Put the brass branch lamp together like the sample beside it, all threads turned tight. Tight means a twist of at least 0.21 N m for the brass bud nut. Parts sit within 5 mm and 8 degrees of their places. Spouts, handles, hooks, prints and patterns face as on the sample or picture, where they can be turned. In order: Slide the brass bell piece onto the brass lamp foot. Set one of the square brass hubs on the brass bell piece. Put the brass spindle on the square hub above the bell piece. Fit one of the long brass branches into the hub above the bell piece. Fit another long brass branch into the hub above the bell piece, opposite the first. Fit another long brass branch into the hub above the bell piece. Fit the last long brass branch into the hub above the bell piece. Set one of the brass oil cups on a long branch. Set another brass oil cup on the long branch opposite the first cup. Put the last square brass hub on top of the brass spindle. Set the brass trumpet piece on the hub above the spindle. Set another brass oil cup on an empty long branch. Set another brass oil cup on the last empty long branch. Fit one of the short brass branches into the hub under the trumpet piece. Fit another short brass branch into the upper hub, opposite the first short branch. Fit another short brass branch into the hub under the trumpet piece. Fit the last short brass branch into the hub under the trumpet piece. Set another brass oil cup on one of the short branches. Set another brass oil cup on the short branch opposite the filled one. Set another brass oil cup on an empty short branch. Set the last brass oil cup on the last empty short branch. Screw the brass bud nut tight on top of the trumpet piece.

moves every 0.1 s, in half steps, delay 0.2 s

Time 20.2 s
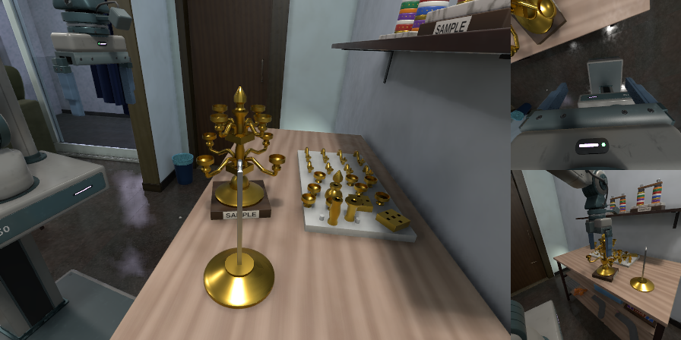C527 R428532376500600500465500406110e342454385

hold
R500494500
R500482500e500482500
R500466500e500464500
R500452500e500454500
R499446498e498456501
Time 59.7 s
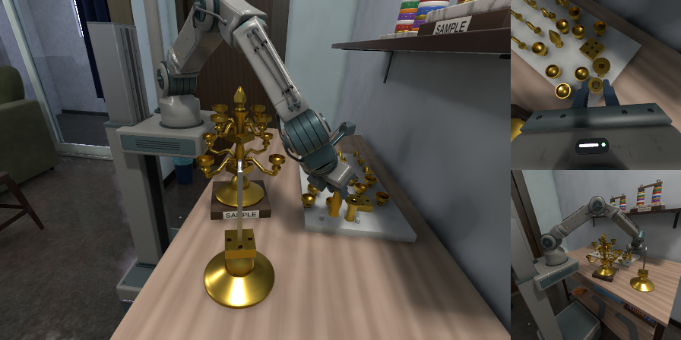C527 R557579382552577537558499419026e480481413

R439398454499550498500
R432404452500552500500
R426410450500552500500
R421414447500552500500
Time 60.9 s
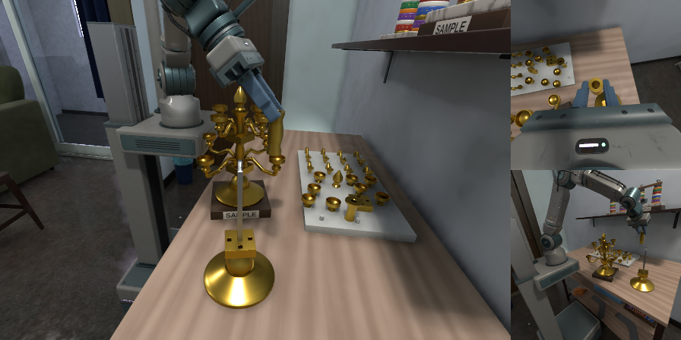C527 R510526351562577485478498402026e451446437

R471498478
R486500490
hold
hold
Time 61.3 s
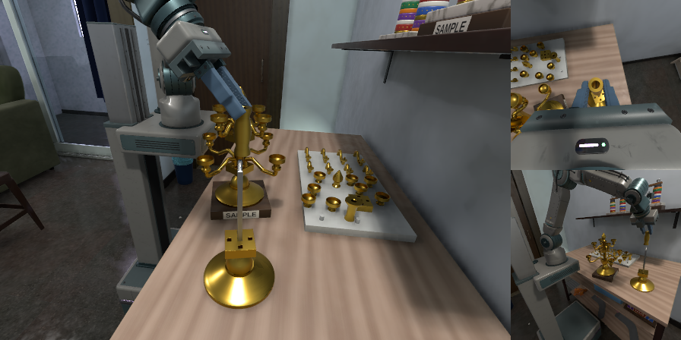C527 R499524343562577485478498402026e448448433

hold
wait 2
R501506502
R503512501501502497500
R503516501
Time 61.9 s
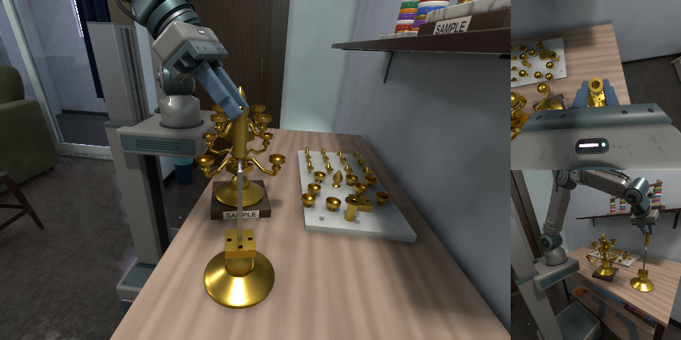C527 R498524342562577485478498402026e448448433

R500516500
R500520500
R500524500
R500528500
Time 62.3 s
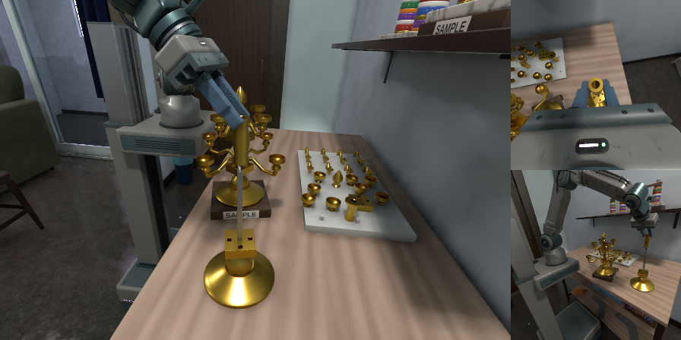C527 R498528342563576484477499403026e448449432

R498534501
R498546501
R500558500
R500566500
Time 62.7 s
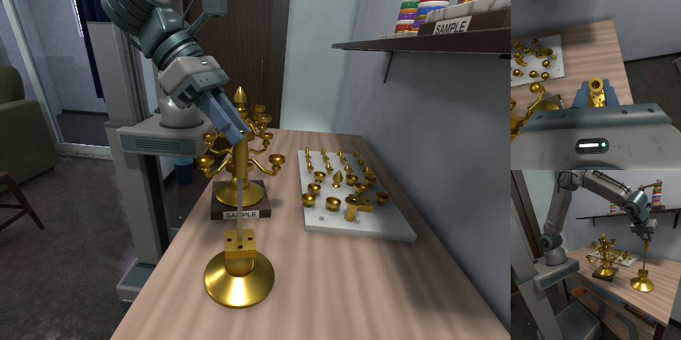C527 R498534342563576484477498403026e448450429

R500574500
R500576500
R500576500
R500574500
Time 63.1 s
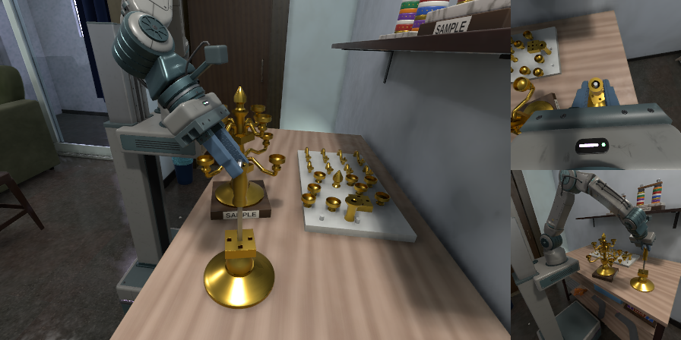C527 R498549342563576484477498403026e448455424

R500568500
R498550501
R498534501
R501520502
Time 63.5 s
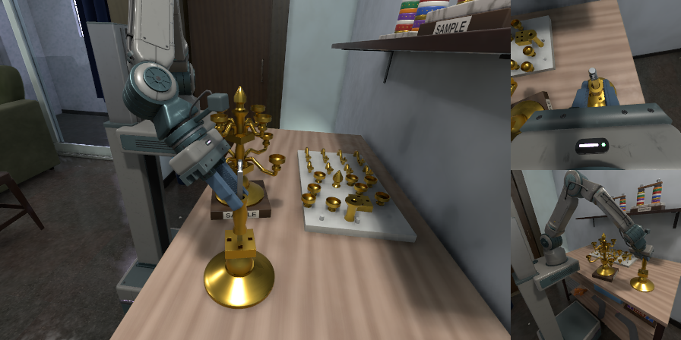C527 R499565342563576484477499403026e448461416

R501512502
R500506500
hold
hold
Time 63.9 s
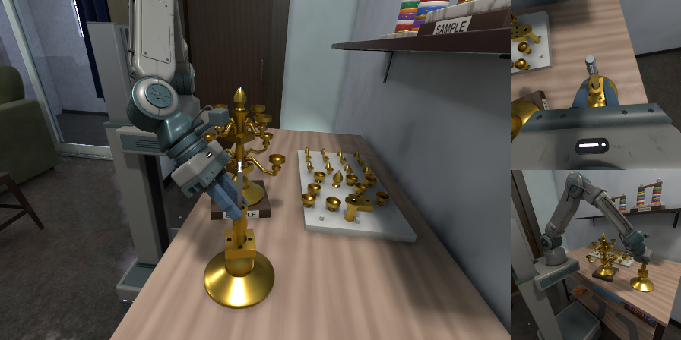C527 R499569342563576484477499403026e448464413

R500502500501500502515
hold
hold
R500498500
hold
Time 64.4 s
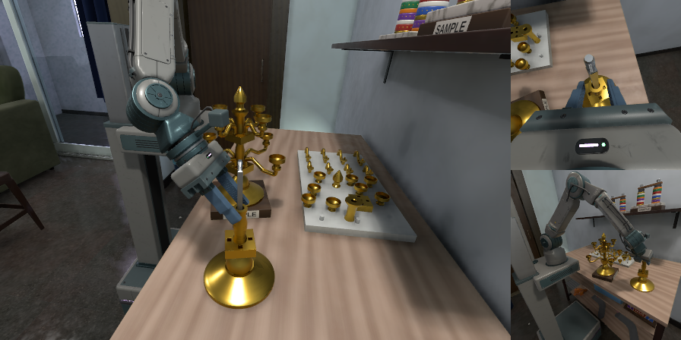C527 R499569342563576485477499403041e448464413

hold
hold
R497488502
R491474504
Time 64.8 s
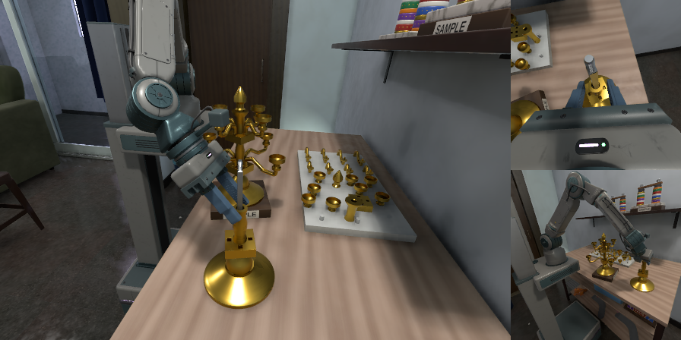C527 R499569342563576485477499403041e448464413

R484456506
R477440508
R469416515
R466398528
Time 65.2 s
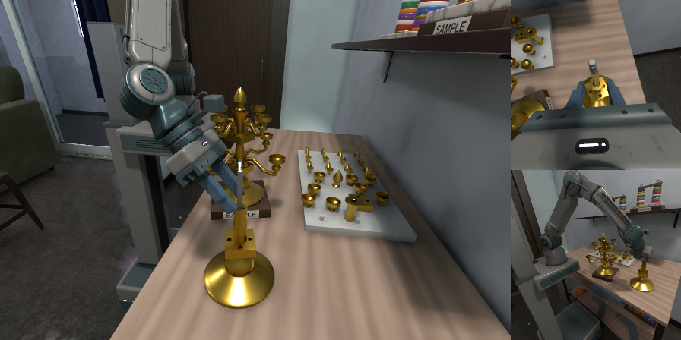C527 R496562343563576485477499403041e448461416

R467392548
R475398567500498500500
R495414590499494503500
R515434605501488504500
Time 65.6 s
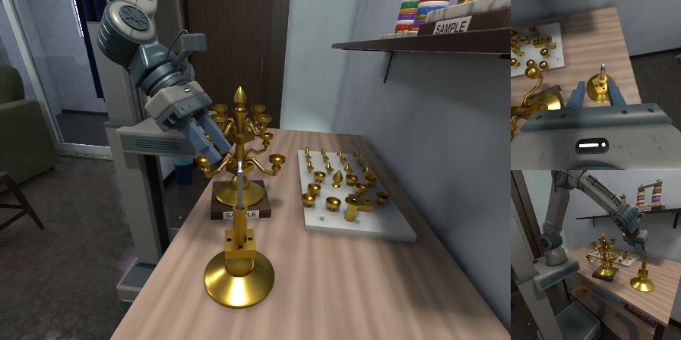C527 R489541351563576484477499403041e444450430

R536458615503478508500
R551476620503468512484
R562492619503462515500
R569500618501460516500
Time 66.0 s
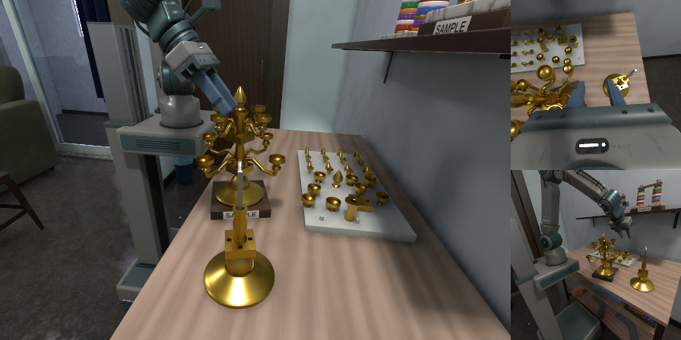C527 R493529373561579491489498401039e441439450

R571510614499458517500
R573514610498458516500
R574522607498458516500
R572524606496458515500
